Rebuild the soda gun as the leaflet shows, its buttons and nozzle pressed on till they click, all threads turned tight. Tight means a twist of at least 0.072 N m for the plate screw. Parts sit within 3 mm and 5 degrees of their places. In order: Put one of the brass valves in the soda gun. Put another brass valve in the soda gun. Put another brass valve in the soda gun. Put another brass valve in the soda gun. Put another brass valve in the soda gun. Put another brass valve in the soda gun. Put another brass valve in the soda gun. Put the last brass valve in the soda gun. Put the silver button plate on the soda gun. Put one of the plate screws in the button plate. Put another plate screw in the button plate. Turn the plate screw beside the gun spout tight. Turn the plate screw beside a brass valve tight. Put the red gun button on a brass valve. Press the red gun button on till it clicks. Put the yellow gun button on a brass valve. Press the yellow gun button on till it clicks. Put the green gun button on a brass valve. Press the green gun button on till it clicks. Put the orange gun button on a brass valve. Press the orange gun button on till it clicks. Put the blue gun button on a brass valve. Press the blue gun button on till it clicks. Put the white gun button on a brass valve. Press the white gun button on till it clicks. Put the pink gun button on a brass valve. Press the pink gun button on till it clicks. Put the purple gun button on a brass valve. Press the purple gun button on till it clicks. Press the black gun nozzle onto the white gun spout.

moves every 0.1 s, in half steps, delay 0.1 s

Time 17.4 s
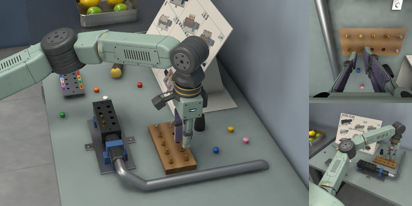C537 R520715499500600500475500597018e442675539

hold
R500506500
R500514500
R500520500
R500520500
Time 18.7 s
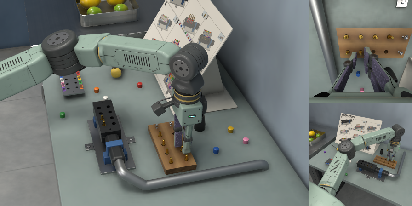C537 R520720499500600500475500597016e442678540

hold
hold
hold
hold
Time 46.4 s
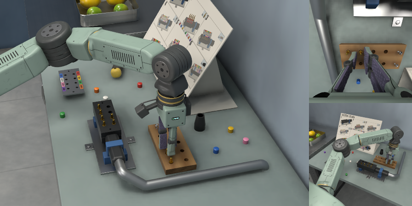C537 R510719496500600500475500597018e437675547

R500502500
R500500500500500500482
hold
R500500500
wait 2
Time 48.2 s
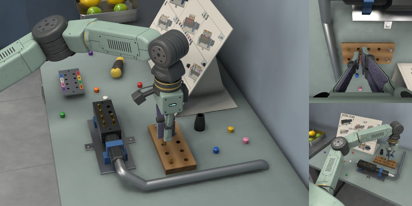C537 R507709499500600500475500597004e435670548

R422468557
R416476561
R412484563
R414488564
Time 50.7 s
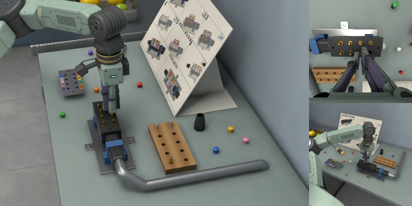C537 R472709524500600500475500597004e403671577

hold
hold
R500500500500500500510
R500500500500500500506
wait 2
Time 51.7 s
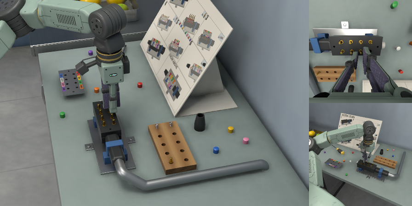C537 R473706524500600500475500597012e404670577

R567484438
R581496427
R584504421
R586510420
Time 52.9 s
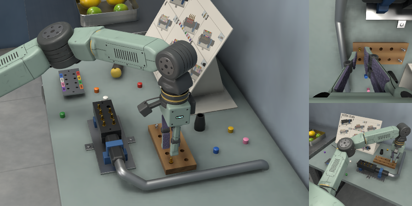C537 R512713488499600500475499597018e440672539

hold
hold
hold
R500508500
R500518500
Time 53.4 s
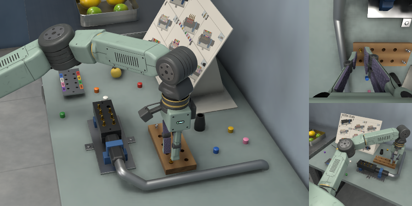C537 R512715488500600500475500597018e441673539

R500522500
R500518500
R500510500
R500506500
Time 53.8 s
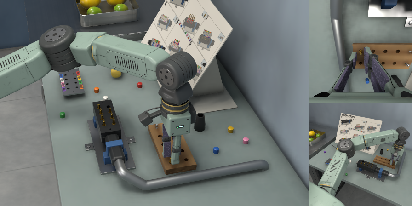C537 R512719488500600500475500597018e441675540

hold
R500502500500500500482
hold
hold
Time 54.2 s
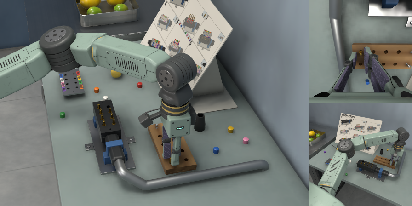C537 R512720488500600500475500597018e441675540

hold
hold
hold
hold
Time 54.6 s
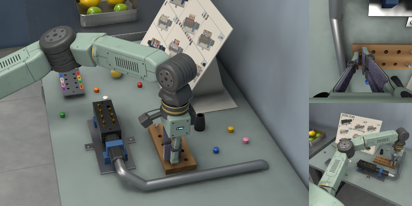C537 R512720488500600500475500597005e441675540

hold
R500486500
R499462502
R491442509
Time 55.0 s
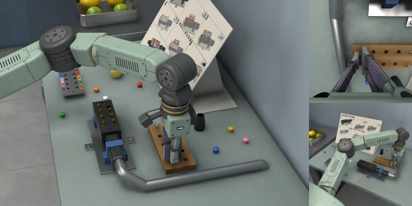C537 R512719488500600500475500597004e441675540

R479434521
R462440540
R443450558
R431464570
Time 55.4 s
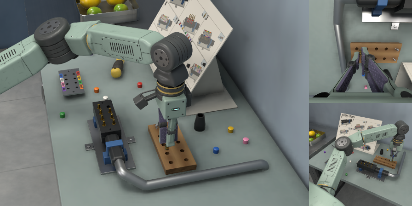C537 R508707492500600500475500597004e437669543

R427476575
R425484578
R423486579e424490576
R420488580
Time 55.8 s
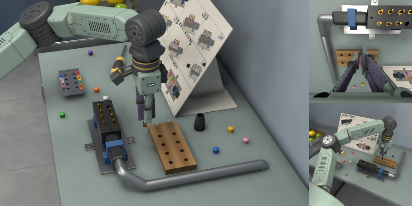C537 R494701507501600500475500597004e424666559

R423490577
R427498575
R435506565
R452516548
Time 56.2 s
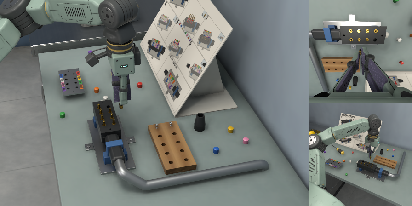C537 R478699523501600500475500597004e408666573

R471524531
R485524518
R495512506
hold
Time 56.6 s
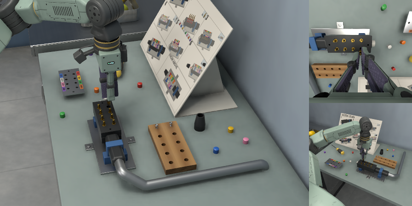C537 R471703530500600500475500597004e400669579

hold
R500502500
R500506500
R500510500
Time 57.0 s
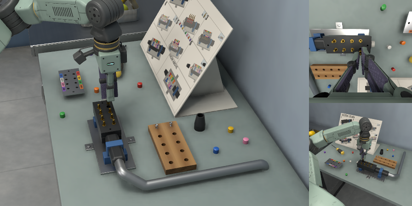C537 R471703530500600500475500597004e400669579

R500512500
R500512500
R500512500
R500512500
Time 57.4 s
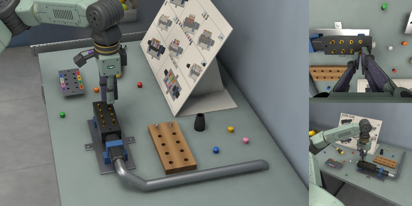C537 R471706530500600500475500597004e400670579

R500512500
R500510500
R500508500
R500506500
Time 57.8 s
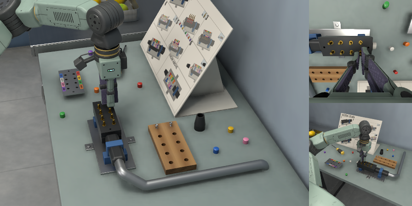C537 R471708530500600500475500597004e399671580

hold
hold
hold
R500500500500500500510
R500500500500500500506
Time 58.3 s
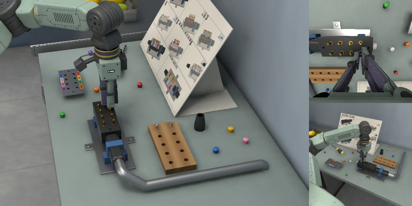C537 R471709530500600500475500597004e399672580

hold
hold
R499490502
R498472504
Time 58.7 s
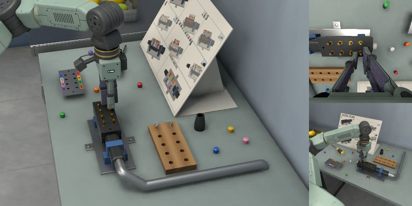C537 R471709530500600500475500597012e399672580

R488460517500492500540
R471462540500478500540
R455472561500458500540
R447484575500440500540
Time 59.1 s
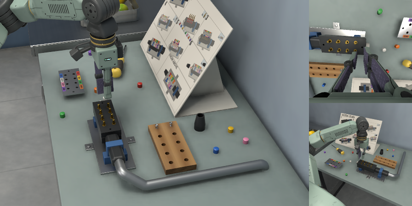C537 R467702536500600500465500594020e396669580

R443492577500430500540e409480518
R445498578500428500540
R444498580500426500540
R444500580500424500532
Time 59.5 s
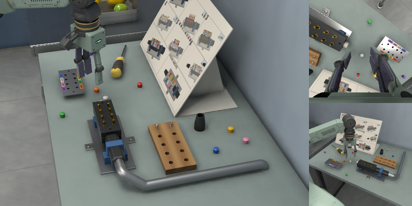C537 R456700551500600500425500566055e378666584

R442504579499424502500
R443510577499426502500
R447522573500428500500
R453536566502430501500
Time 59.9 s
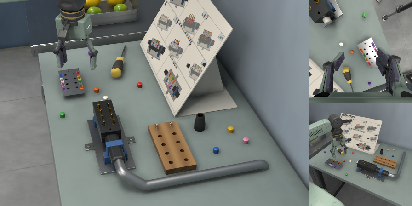C537 R444701567500600499402500519082e361665585

R464550552502440501500e447504496
R475560535500452500500e464506497
R486558522500466500500
R493550510
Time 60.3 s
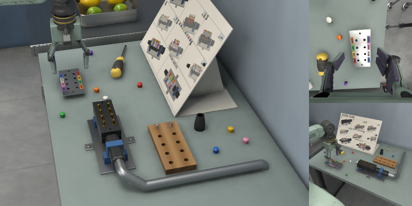C537 R437712577500600500402500479082e349666585

R498532504
hold
hold
hold
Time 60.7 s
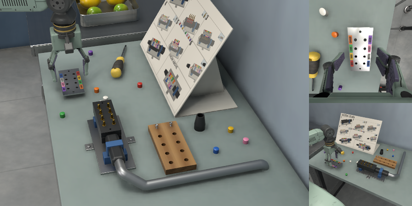C537 R437717578500600500403500475082e347668585

hold
R500512500
R500524500
R502528501
R502524501
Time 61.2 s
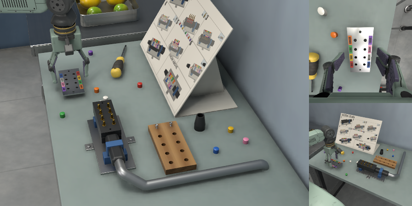C537 R437720578500600500403500475082e347669586

R501516498
R500508500
R500504500
hold
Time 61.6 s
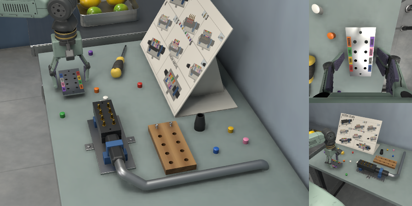C537 R437723578500600500403500475082e347671586

hold
R500500500500500500474
hold
hold
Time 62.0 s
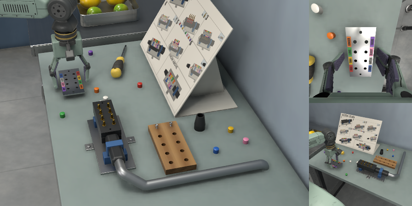C537 R437723578500600500403500475080e347671586

hold
hold
hold
hold
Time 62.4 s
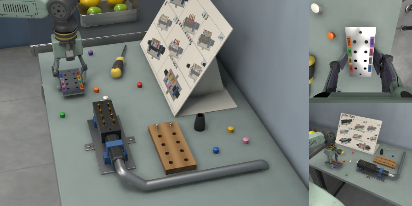C537 R437723578500600500403500475064e347671586

hold
R500494500500500500490
R502474496
R507448490
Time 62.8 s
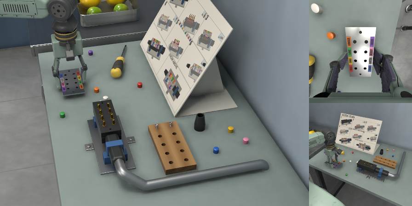C537 R437723578500600500403500475063e347671586

R518434471
R528434447
R540448426e561486501
R549458410e573492502
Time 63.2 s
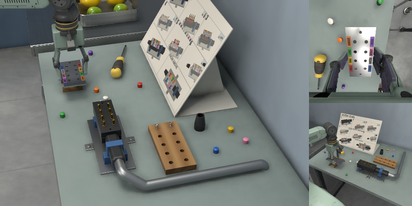C537 R440712572500600500403500475063e352665585

R553474403
R553480401
R556482396e590486486
R554484399e598502487
